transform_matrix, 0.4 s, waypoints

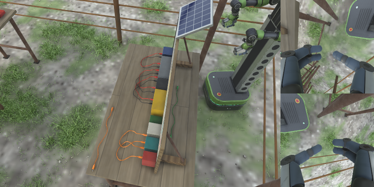R 250 -188 983, 36 5 -93, 93 -1 36, 24, tips 0 -21 129, 12 20 130, -12 20 130. L 250 192 982, 36 -6 -93, -93 -1 -36, 25, tips 0 22 129, 12 -20 131, -12 -21 130. Base. Camera 1158 1428 2248, -2 -56 -83, -100 4 0
right matrix: -0.009 0.934 0.358 0.250 0.999 -0.011 0.053 -0.188 0.053 0.358 -0.932 0.983; gripper: 0.024; thumb: 0.000 -0.021 0.129; index: 0.012 0.020 0.130; middle: -0.012 0.020 0.130
left matrix: -0.012 -0.934 0.358 0.250 -0.998 -0.009 -0.057 0.192 0.056 -0.358 -0.932 0.982; gripper: 0.025; thumb: 0.000 0.022 0.129; index: 0.012 -0.020 0.131; middle: -0.012 -0.021 0.130
base: 0.000 0.000 0.000

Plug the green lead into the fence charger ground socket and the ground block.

right matrix: -0.009 0.934 0.357 0.251 0.999 -0.011 0.053 -0.188 0.053 0.357 -0.933 0.983; gripper: 0.025; thumb: 0.000 -0.022 0.130
left matrix: -0.012 -0.934 0.356 0.250 -0.998 -0.009 -0.057 0.192 0.056 -0.356 -0.933 0.982; thumb: 0.000 0.022 0.130; middle: -0.012 -0.020 0.130
base: 0.013 0.109 -0.220
